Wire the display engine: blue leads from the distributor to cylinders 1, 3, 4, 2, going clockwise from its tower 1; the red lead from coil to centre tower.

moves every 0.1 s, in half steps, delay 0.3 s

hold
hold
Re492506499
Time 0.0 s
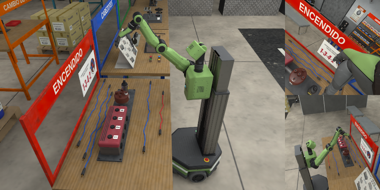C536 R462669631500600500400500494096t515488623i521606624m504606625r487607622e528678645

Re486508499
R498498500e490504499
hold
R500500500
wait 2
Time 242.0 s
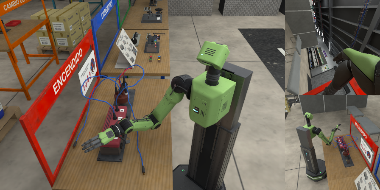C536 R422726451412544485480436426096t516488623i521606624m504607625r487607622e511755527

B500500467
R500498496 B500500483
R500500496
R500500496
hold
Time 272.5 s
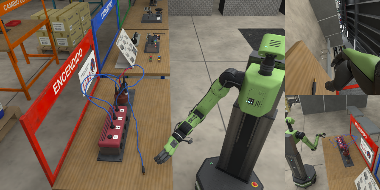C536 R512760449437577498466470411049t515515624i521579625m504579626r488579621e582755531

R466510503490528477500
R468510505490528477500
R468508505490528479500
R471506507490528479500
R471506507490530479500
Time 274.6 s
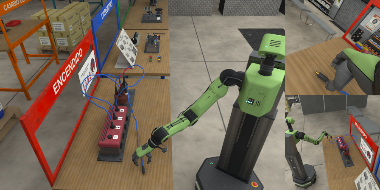C536 R490774453496600496402495481049t515515624i521579625m504579626r488579621e566742513

R500542498494502499500t500504500i500495500m500494500r500495500
R500532496t500504500i500495500m500494500
R500520498t500504500i500495500m500494500r500496500
R500508500t500504500i500495500m500494500r500496500
R500502500t500505500i500495500m500494500r500496500
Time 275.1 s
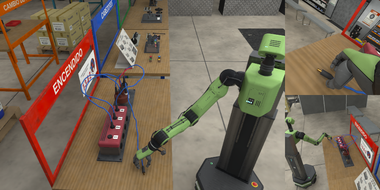C536 R490783453497599490401496487033t515522624i521571625m504569626r488571621e568744514

Rt500505500i500495500m500494500r500496500
Rt500505500i500495500m500494500r500496500
Rt500505500i500495500m500494500r500496500
Rt500505500i500495500m500494500r500496500
Rt500500499i500495500m500499499r500496500
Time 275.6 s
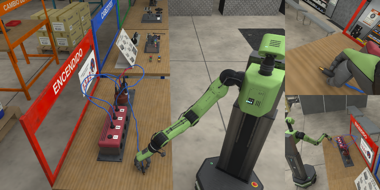C536 R490785453497599489401496487018t515528625i521563625m504560626r488565621e568744514

Ri500494500r500496500
Rt501514496i500494498m500495497r500490500
Rt502527491i499489495m501491496
Rt504536485i499484492m501489495
Rt503533486
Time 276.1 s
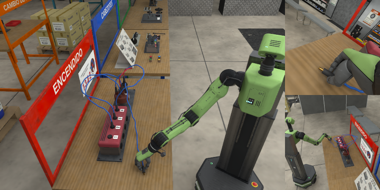C536 R490785453497599490401496487013t515529624i521557626m504557625r488559621e568744514

Ri499482492
Rm500488495
Rt503532486
hold
R500498500
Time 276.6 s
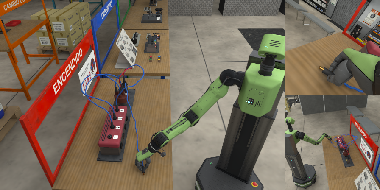C536 R490785453497599490401496487010t516533624i522558625m504557625r487553622e568744514

R500488500t503533486i499481492m502488495r500497499
R500476500
R500456500502502502500
R498440502502500504500
R487432509507494509500t503534485m501486494r500496499
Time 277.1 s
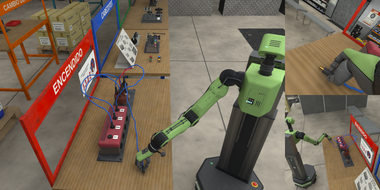C536 R490783453497599490401496487009t516533624i524558626m503556626r487553622e568744514

R474436521514486515500
R465446528518480520500
R463460530518478522500
R463468532520478522500
R465470532520478522500
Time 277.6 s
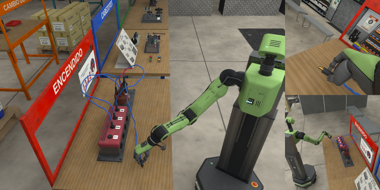C536 R486768456489599496403488480009t517532624i525558625m504556627r487552623e564741516

R465470532520478522500
R465472532522478524500
R467470529522480524500
R469468529522480522500
R471466529522482522500
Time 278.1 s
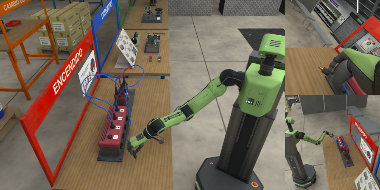C536 R474758466465593512415474455009t517532625i525558625m504555627r486552623e560738524

R471466529522482524500
R469462527522482524500
R469458527522484524500
R469462527523484526500
R470470525523482526500
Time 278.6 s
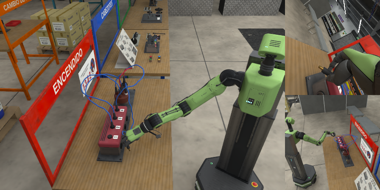C536 R466750473446581521429469437009t517532625i525558625m504555627r487551622e558735531

R472480523522482524500
R476486520524482524500
R480490520524482522500
R482492520524484522500
R482494518526484522500
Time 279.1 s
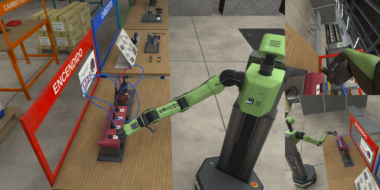C536 R457741480426562526448470420009t518532625i525558625m503555627r487551622e556733538

R484494518526484522500
R483494516526484522500
R485496516526484522500
R485496516526484522500
R483498516526484522500
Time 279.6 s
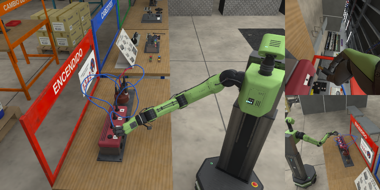C536 R451738485410536525468484407009t518532625i525558625m503555627r487551622e556731544

R477506516526486524500
R472512517524488522500
R469526513518494516500
R473534507509498509500
R484526502
